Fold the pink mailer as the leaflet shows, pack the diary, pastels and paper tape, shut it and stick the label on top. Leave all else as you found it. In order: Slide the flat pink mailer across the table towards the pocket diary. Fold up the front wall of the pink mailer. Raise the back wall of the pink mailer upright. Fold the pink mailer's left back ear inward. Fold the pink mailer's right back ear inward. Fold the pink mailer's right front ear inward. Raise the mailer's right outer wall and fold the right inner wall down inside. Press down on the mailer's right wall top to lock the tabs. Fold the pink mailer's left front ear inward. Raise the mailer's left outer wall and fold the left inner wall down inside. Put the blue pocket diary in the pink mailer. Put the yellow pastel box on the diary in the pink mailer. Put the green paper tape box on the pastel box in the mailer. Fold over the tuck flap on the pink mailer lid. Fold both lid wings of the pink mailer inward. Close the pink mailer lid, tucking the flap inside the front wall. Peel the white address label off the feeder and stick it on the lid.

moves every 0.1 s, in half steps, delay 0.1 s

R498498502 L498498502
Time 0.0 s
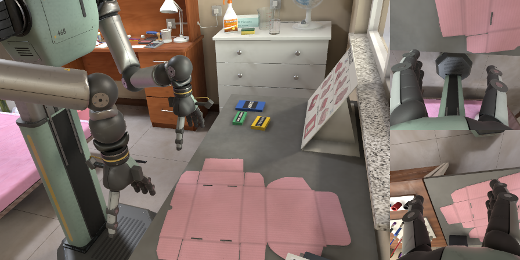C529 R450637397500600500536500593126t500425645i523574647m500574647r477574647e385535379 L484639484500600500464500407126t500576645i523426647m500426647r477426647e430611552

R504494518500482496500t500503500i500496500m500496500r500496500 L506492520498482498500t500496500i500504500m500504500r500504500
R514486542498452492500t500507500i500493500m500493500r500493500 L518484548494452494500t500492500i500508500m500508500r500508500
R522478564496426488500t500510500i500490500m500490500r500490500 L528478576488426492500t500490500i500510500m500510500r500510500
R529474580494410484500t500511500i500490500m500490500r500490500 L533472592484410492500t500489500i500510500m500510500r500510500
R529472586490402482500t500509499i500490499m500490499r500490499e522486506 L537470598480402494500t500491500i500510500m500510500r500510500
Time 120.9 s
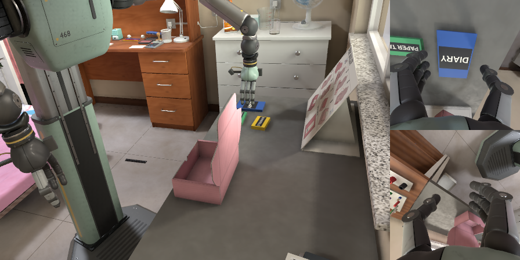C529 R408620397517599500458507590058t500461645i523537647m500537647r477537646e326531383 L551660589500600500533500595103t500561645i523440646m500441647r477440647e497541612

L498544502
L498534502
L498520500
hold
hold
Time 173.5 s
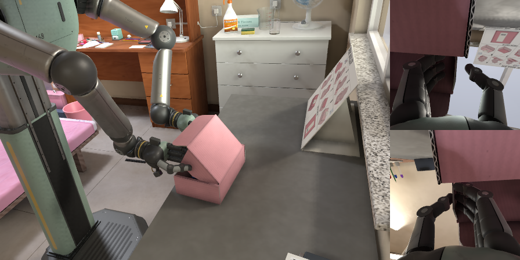C529 R485642444589513455545501589000t500491644i523505645m500506646r477507646e428558424 L507643491587513453548499588039t500529645i523472647m500472647r477473647e462577566

L450492526516502522500e506478572
L436486536522506528500e507466598
L444482534524510530500e511446596
L460482528524512530500e517424582
L472482526524512528500
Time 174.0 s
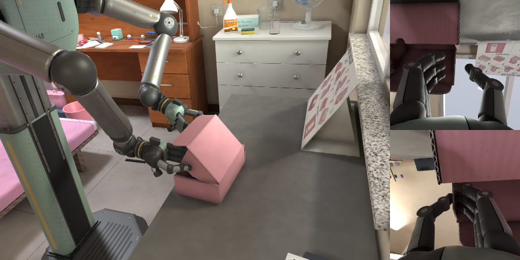C529 R484642444589512455545501589000t500491644i523505645m500506646r477507646e427558424 L494641499579541454553495585039t500529645i523472647m500472647r477473647e464570585

Rt500522488i500486493r500487494 L482484522520510528500
L494484518516506526500
L504484516514504524500
L508484514514502524500
L510484514514502524500
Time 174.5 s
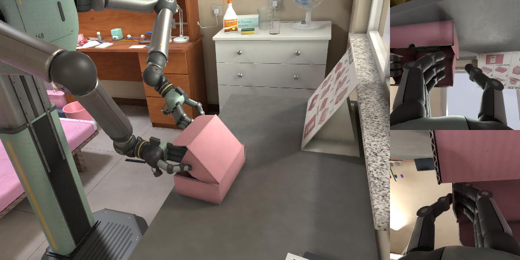C529 R484642444589513455545501589000t500491644i523505645m500506646r477507646e427558424 L492637504563564457560495580039t500529645i523472647m500472647r477473647e464552603

L510484518514504526500
L512478520518504532500
L514476522520504536500e522450476
L516470518522506536500
L512464506526514532500
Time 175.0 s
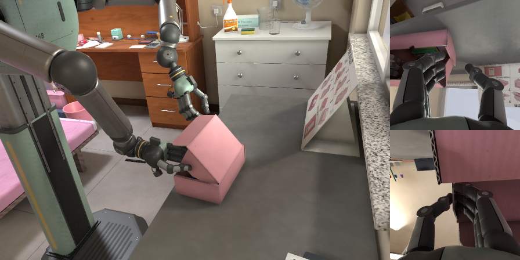C529 R484642444589513455545501589000t500491644i523505645m500506646r477507646e427558424 L495632509541585466563500578039t500529645i523472647m500472647r477473647e466542605

L510460488530528524500
L514454464532554512500
L516452446534580504500
L516456434532596500500e525442390
L512462426530600498500e517438382
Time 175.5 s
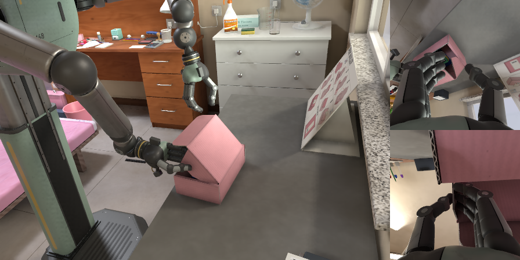C529 R484642444589513455545501589000t500491644i523505645m500506646r477507646e427558424 L499621502517596480592492538039t500529645i523472647m500472647r477473647e473529588

L504470426524590500500e507448380
L494484422522578504500
L477506412522562508500
L467522406522550510500
L474530434516530506500
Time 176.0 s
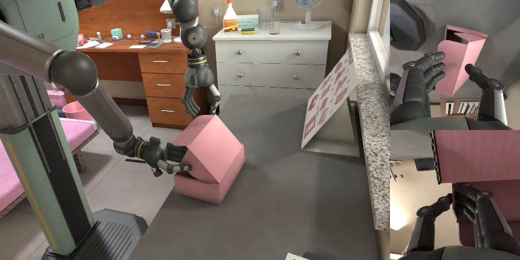C529 R484642444589513455545501589000t500491644i523505645m500506646r477507646e427558424 L497618480502600495593496464039t500529645i523472647m500472647r477473647e474518554

L484534464506516502500
L494534492
L498526502500500500500
L498514504
hold
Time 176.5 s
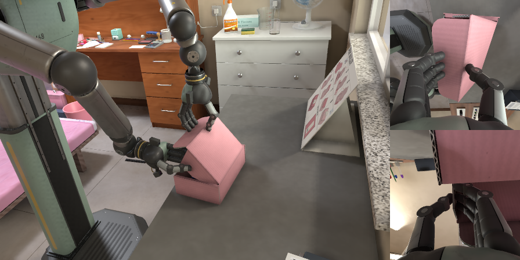C529 R484643444589513455545501589000t500491644i523505645m500506646r477507646e427558424 L494625473500600500589500454040t500530645i523472647m500472647r477472647e471523537

Lr500500499
hold
Rt500514493i500491496m500491496r500492496
Rt500503498i500498499m500498499r500498499 Lt500499500
Rt500499500i500501500m500501500r500501500
hold
Rt500499500i500501500m500501500r500501500
Rm500501500r500501500
Rt500497500i500504500m500504500r500504500
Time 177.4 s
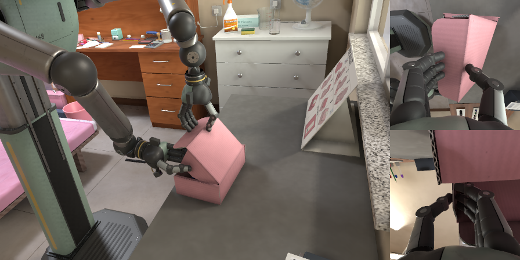C529 R484643444588512455545501589002t500489644i523507646m500508646r477509646e427558424 L494626473500600500589500454040t500530645i523472647m500472647r477472646e471523537

Rt500492500i500509500m500509500r500509500
Rt500488500i500512501m500512500r500511500
Rt500487500i500514501m500513500r500513500 Li500501500
Rt500487501i500513501m500513501r500512501
Rr500509500
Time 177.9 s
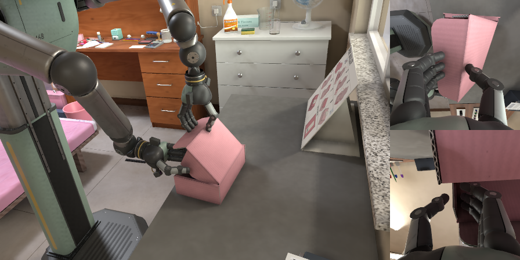C529 R484643444588512455545501589026t500477644i523520646m500521646r477521646e427558424 L494626473500600500589500454039t500529645i523472647m500472647r477472646e471524537

Rt500495500m500505500
hold
Rt500499500i500501500
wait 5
R494498502500500502500
R478496510502498508500 Li500502499
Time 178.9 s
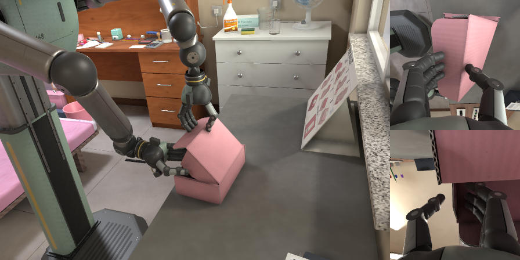C529 R484643444588513455545501589039t500471645i523527647m500527646r477528646e427558424 L494626473500600500589500454039t500529645i523472647m500472647r477472646e471524537

R458494518506496518500
R436490524508492534500
R426486524512490546500
R436482512516488550500 Li500499501
R452482500520490546500
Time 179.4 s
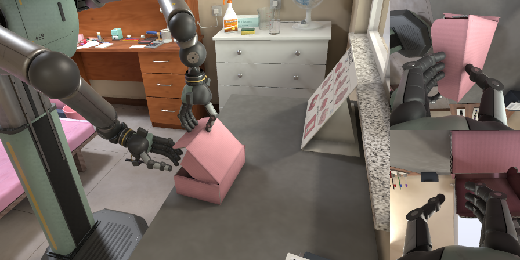C529 R470641450583541463538506592039t500471645i523527647m500527646r477528646e423554411 L494626473500600500589500454039t500529645i523473646m500472647r477472646e471524537

R470484490522494536500
R484488482520500524500e396542425
R492492482520504516500
R494492480518506516500
R494492480518506516500e406578487
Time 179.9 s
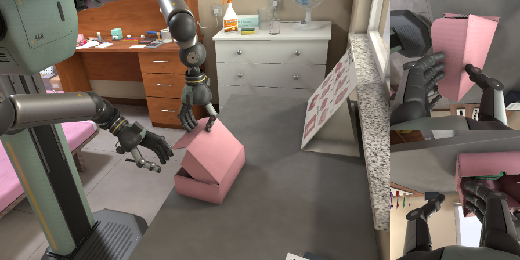C529 R464638446569568475536498593039t500471645i523527647m500527646r477528646e396561387 L494626473500600500589500454039t500529645i523472647m500472647r477472646e471523537

R492492474518506514500e434556500
R496488474520508516500e470534508
R496490470524510524500e496516508
R496492464528512530500e510490498
R504500466534508532500e506462478
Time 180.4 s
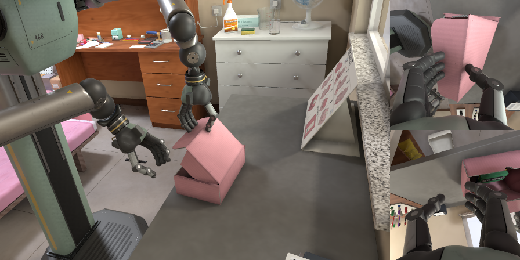C529 R462637438553584487544486589039t500471645i523527647m500527646r477528646e380575386 L494626473500600500589500454039t500529645i523472647m500472647r477472646e471524537

R530510478548494528500e492462474 Li500500499
R554524488560482518500e482484484
R570536492566476502500
R572544492564476492500
R554548498546484490500 Li500500501
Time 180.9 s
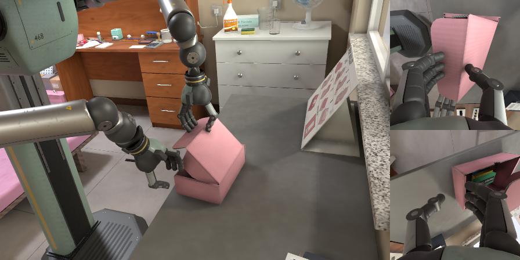C529 R473644434537586536539451578039t500471645i523527647m500527646r477528646e378570382 L494626473500600500589500454039t500529645i523472646m500472647r477472646e471524537

R532548506526492492500 Lt500501500
R514542510512496496500
R504534508
R500520504
R498508502
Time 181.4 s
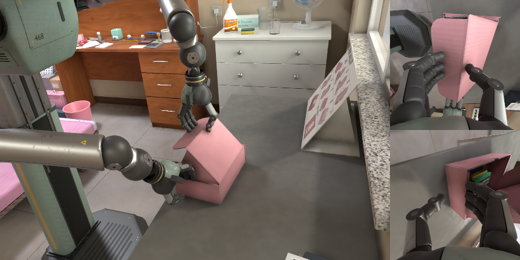C529 R480654435537576554532435569039t500471645i523530647m500527646r477528646e382576387 L494626473500600500589500454040t500530645i523472647m500472647r477472646e471523537

Lt500499500
Ri500496500
L500502504
Ri500495500 L496510504496500494500i500500499
L492520506494498486500
Ri500494500 L490524506492496482500
